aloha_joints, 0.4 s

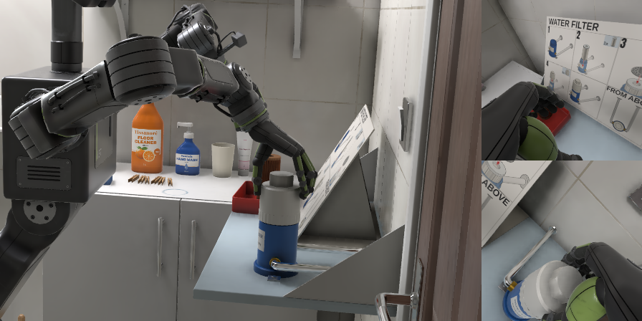R joints 123 44 -112 120 -104 68 -105, 467 -139 162, -1 -1 -100, 100 8 -1, 70, tips 14 6 124, 22 92 125, 4 91 125, -12 87 122, -27 89 109. L joints 132 37 -100 129 89 -101 147, 399 142 242, 28 -21 -94, -58 -82 1, 73, tips 15 -3 124, 21 -91 126, 4 -91 126, -13 -91 121, -27 -91 109. Torso joints 450. Base. Camera 438 -1524 498, -3 98 -20, 100 4 5
[2.299, 0.653, -1.742, 2.259, 1.553, -1.768, 2.569, 0.76, 0.015, -0.003, 0.124, 0.021, -0.091, 0.126, 0.004, -0.091, 0.126, -0.013, -0.091, 0.121, -0.027, -0.091, 0.109, 2.149, 0.762, -1.953, 2.091, -1.822, 1.195, -1.832, 0.73, 0.014, 0.006, 0.124, 0.022, 0.092, 0.125, 0.004, 0.091, 0.125, -0.012, 0.087, 0.122, -0.027, 0.089, 0.109, 0.450, 0.000, 0.000, 0.000]

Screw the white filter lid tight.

[2.297, 0.651, -1.743, 2.256, 1.551, -1.767, 2.567, 0.75, 0.015, -0.003, 0.125, 0.021, -0.091, 0.126, 0.003, -0.090, 0.125, -0.013, -0.091, 0.121, -0.027, -0.093, 0.108, 2.170, 0.441, -1.998, 1.902, -1.634, 1.636, -0.982, 0.58, 0.019, 0.042, 0.118, 0.020, 0.072, 0.125, 0.005, 0.081, 0.125, -0.012, 0.087, 0.122, -0.027, 0.089, 0.109, 0.450, 0.000, 0.000, 0.000]
